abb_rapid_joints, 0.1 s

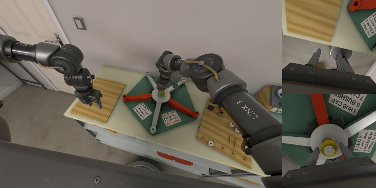R joints 87 -11 -132 38 -59 28 -96, 642 -56 98, 0 0 -100, -90 43 0, 64. L joints 104 48 -116 131 -73 -2 -16, 399 310 203, 0 1 -100, -12 -99 0, 51. Torso joints 841. Base. Head 9 52. Camera 125 12 710, 61 10 -79, 16 -99 0
T_ROB_R: MoveAbsJ [86.6,-11.4,-131.5,38.2,-59.4,28.3,-95.7], vmax, fine, tool0;
T_ROB_R: g_MoveTo 64.3;
T_ROB_L: MoveAbsJ [104.0,48.0,-115.6,130.9,-72.8,-2.5,-16.3], vmax, fine, tool0;
T_ROB_L: g_MoveTo 50.8;
Set_torso [841.5];
Set_base [0.0,0.0,0.0];
Set_head [9.2,51.9];

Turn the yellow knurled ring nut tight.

T_ROB_R: MoveAbsJ [87.2,-11.2,-133.1,39.6,-57.7,29.1,-115.3], vmax, fine, tool0;
